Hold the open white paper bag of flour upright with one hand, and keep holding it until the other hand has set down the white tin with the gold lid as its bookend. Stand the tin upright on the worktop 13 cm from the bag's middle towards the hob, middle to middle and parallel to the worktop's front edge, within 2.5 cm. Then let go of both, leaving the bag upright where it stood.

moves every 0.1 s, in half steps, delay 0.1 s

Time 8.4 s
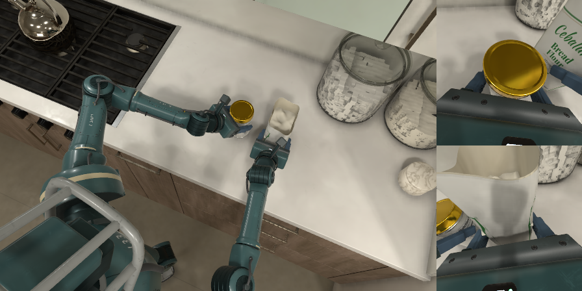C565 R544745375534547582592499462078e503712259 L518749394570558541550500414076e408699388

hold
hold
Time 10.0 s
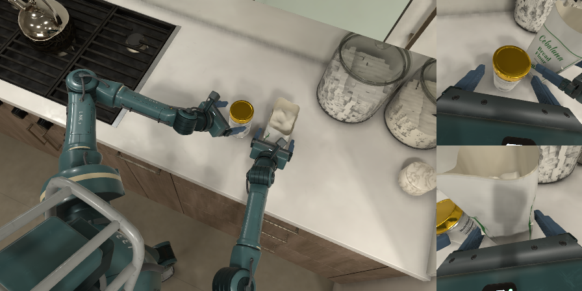C565 R543745374534546582592500462102e503713258 L508735388570558541550500414099e400692387

R476470446 L450426471
R469458425 L456438474
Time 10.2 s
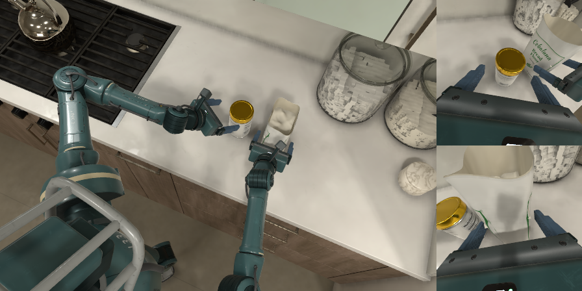C565 R541743370533547582593500462102e507715254 L502728385571558541550499414099e394688386

R464452413 L465450480
R464450413 L477466487
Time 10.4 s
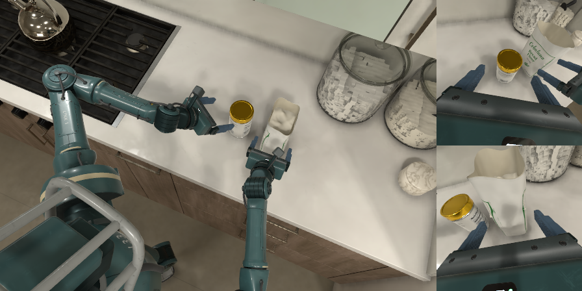C565 R538738362533547582593500462102e512719245 L498722383570558541550500414099e389685385

R466454420 L486478493
R473462434499500498500 L495490496
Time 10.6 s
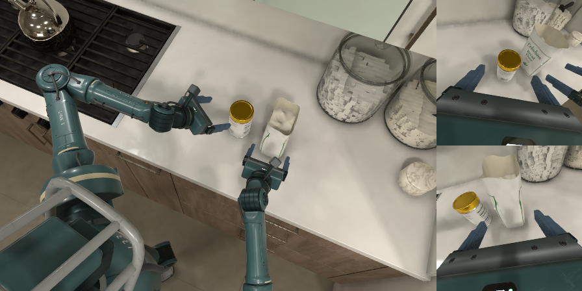C565 R534733353533547582593500462102e515722236 L496718381571558541550500414099e387683384

R480472451
R488486474 L500500500
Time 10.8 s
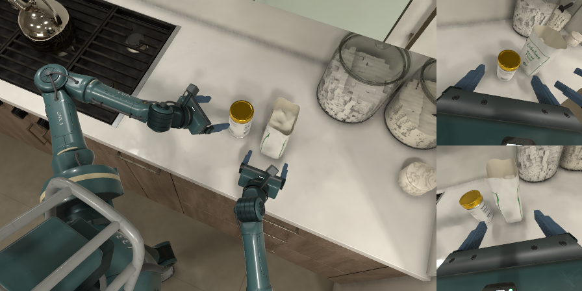C565 R531728345534547582593500462102e518723229 L495717381570558541550500414099e386682384

R496496491
hold
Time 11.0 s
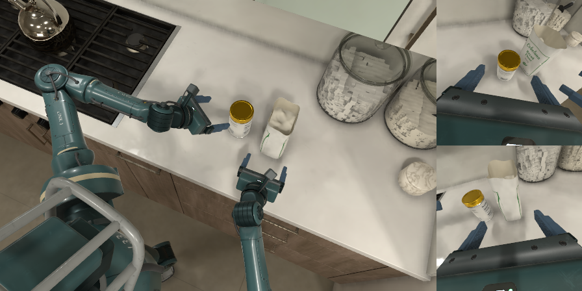C565 R531728344534547582593500462102e518723228 L495717381570558541550500414099e386682384

hold
hold
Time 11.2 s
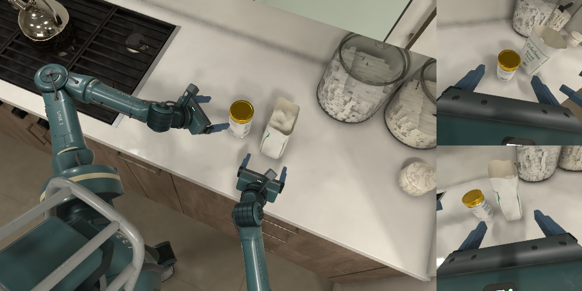C565 R531728344534547582593500462102e518723227 L495717381571558541550500414099e386682384

hold
hold
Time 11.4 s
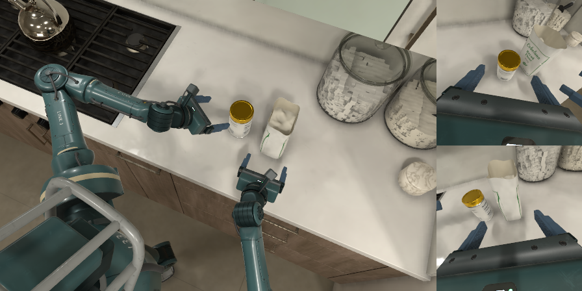C565 R531728344534547582593500462102e518723228 L495717381570558541550500414099e386682384

hold
hold
